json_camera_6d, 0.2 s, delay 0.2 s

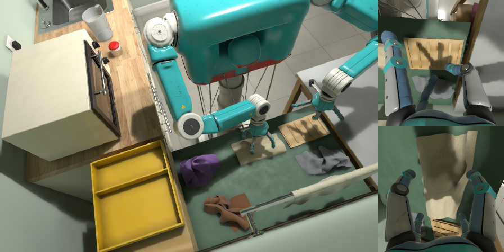R 310 68 1015, 21 69 69, 53 -67 51, 121, tips 0 -67 123, 67 0 123, 0 67 123, -67 0 123. L 539 -56 963, 14 46 88, 41 -83 37, 24, tips 0 19 123, 93 0 112, 0 -19 123, -96 0 109. Base. Camera 1773, -14 -46 -88
{"right": {"position": [0.310, 0.068, 1.015], "rotation": [-0.820, -0.259, 0.511, 0.532, -0.672, 0.514], "gripper": 0.121, "thumb": [0.000, -0.067, 0.123], "index": [0.067, 0.000, 0.123], "middle": [0.000, 0.067, 0.123], "ring": [-0.067, 0.000, 0.123]}, "left": {"position": [0.539, -0.056, 0.963], "rotation": [-0.900, -0.308, 0.310, 0.413, -0.832, 0.370], "gripper": 0.024, "thumb": [0.000, 0.019, 0.123], "index": [0.093, 0.000, 0.112], "middle": [0.000, -0.019, 0.123], "ring": [-0.096, 0.000, 0.109]}, "base": [0.000, 0.000, 0.000]}

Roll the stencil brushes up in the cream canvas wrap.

{"right": {"position": [0.315, 0.086, 1.002], "rotation": [-0.847, -0.330, 0.417, 0.502, -0.753, 0.425], "gripper": 0.102, "thumb": [0.000, -0.056, 0.126], "index": [0.049, 0.000, 0.126], "middle": [0.000, 0.049, 0.126], "ring": [-0.049, 0.000, 0.126]}, "left": {"position": [0.539, -0.056, 0.963], "rotation": [-0.900, -0.308, 0.310, 0.412, -0.832, 0.370], "gripper": 0.025, "thumb": [0.000, 0.020, 0.123], "index": [0.096, 0.000, 0.108], "middle": [0.000, -0.019, 0.123], "ring": [-0.096, 0.000, 0.109]}, "base": [0.000, 0.000, 0.000]}
